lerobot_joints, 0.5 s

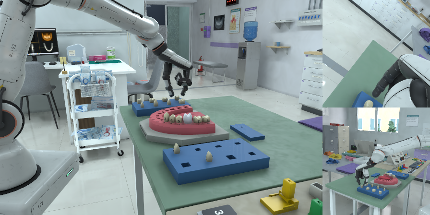R joints -51 16 94 -38 45 32, 515 486 65, 0 0 -100, 92 39 0, 14, tips 21 41 177, 22 92 178, 9 61 105, -14 57 94, -30 56 85. Torso joints 355. Base. Camera 571 -543 301, -12 95 -28, 99 12 -2
{"j1.pos": -50.6, "j2.pos": 16.2, "j3.pos": 94.3, "j4.pos": -38.3, "j5.pos": 45.0, "j6.pos": 32.4, "grip.pos": 10, "thumb_x.pos": 21.4, "thumb_y.pos": 41.1, "thumb_z.pos": 176.8, "index_x.pos": 22.0, "index_y.pos": 91.8, "index_z.pos": 178.5, "middle_x.pos": 9.2, "middle_y.pos": 61.5, "middle_z.pos": 105.2, "ring_x.pos": -13.7, "ring_y.pos": 57.3, "ring_z.pos": 93.8, "little_x.pos": -30.3, "little_y.pos": 55.5, "little_z.pos": 84.6, "t1.pos": 354.8, "forward.pos": 0.0, "left.pos": 0.0, "turn_left.pos": 0.0}

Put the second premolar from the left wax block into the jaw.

{"j1.pos": -50.6, "j2.pos": 16.9, "j3.pos": 95.9, "j4.pos": -39.0, "j5.pos": 42.6, "j6.pos": 34.8, "grip.pos": 0, "thumb_x.pos": 21.5, "thumb_y.pos": 50.2, "thumb_z.pos": 176.8, "index_x.pos": 23.1, "index_y.pos": 78.8, "index_z.pos": 178.7, "middle_x.pos": 8.9, "middle_y.pos": 61.9, "middle_z.pos": 104.8, "ring_x.pos": -13.7, "ring_y.pos": 57.3, "ring_z.pos": 93.6, "little_x.pos": -29.9, "little_y.pos": 55.6, "little_z.pos": 84.0, "t1.pos": 354.9, "forward.pos": 0.0, "left.pos": 0.0, "turn_left.pos": 0.0}
